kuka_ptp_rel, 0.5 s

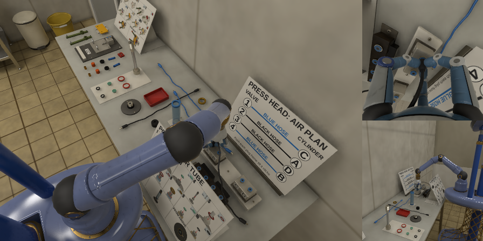R joints 20 57 41 87 -44 53 31, 587 57 89, 0 0 -100, 100 6 0, 10, tips 0 -13 131, 12 5 131, -10 7 131. Torso joints 594. Base. Camera 202 -321 982, 30 51 -81, 86 -50 0

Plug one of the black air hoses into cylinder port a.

PTP_REL {A1 0.16, A2 0.15, A3 0.15, A4 0.05, A5 -0.27, A6 0.01, A7 0.12}
GRIP(0.0)
SET_middle({middle_x 0.9, middle_y 1.0, middle_z -1.1})
